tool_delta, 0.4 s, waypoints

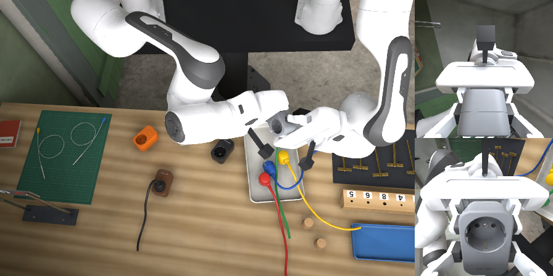R 101 794 406, 82 47 33, -50 87 2, 54. L 122 809 380, -87 -50 4, 50 -87 -2, 49. Camera 1083, -8 92 40, 100 9 0

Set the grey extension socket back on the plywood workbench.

R500500500500500500486 L499499500500500500490
